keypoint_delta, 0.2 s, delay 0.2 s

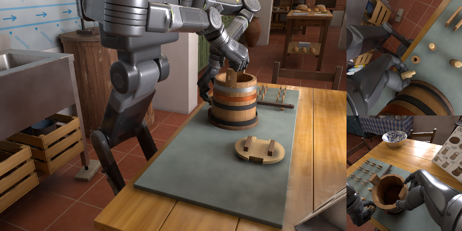R 208 264 1010, 2 81 59, 96 15 -25, 38, tips 15 10 125, 15 83 126, 6 43 74, -10 40 66, -21 39 60. L 164 455 1187, 24 89 -38, 76 -42 -49, 17, tips 15 -31 123, 23 -63 125, 6 -62 125, -10 -42 56, -22 -42 51. Base. Camera 1315, -1 41 91, 100 2 0

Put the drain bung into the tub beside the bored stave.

R499504497498493508505498501t500500500i500500500m500501500r499500500l500501499 L478493476483518532513503528t501488497i499506498m500505498r500500501l500500500 B500500500
